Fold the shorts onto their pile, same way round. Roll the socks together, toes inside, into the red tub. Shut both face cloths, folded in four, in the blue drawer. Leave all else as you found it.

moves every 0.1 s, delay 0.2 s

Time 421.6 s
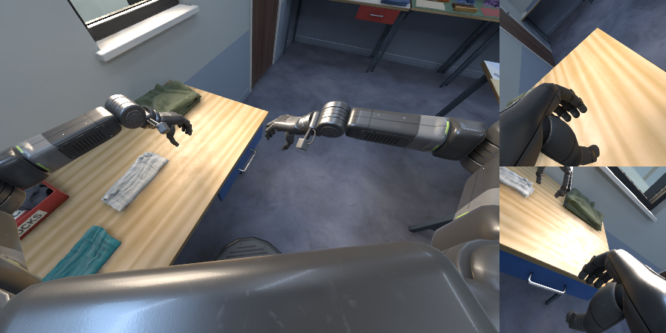C558 R524618351487598511424482563052t515513624i521580625m504580625r487580622l472583610e617559294 L434623360500600500450500413052t515487624i521420625m504420626r487419621l472418610e377568274 E494557

hold
R499501500t500502500i500499500r500499500
R495510503501498502500t500506500i500495500m500495500r500495500l500496500
R489521506503496504500
R487527508504495505500t500505500i500495500m500495500r500495500
R487527508504495505500t500499500i500499500m500499500r500496500l500496500
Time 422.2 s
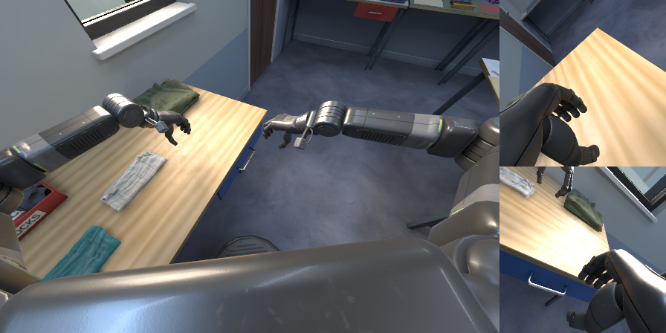C559 R523621352485598512423481561046t515517624i521578626m504578625r487578622l472581610e616560295 L433623360500600500451500413052t515487624i521420625m504420626r487419621l472418610e377568274 E494558

R487527508504495505500t501507499i500495499m500498499l500496500
R488527507503495505500t500501500i500498500m500498500l500499500
R489526506503495505500t500505500i500497500l500499500
R489526506504496505500t501512498i500493499m500496500r500498500l500497500
R490526506503496504500t500502500i500497500m500496500
